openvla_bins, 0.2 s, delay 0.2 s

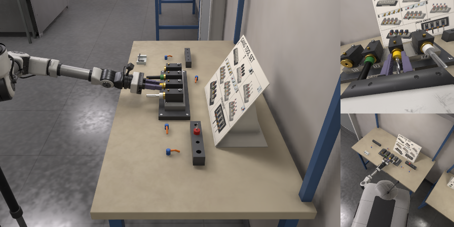R -48 -122 1356, 99 13 9, 0 57 -82, 23. Base. Camera 1610, 0 -82 -57

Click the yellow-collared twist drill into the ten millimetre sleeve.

130 128 128 128 128 128 0 128 128 128
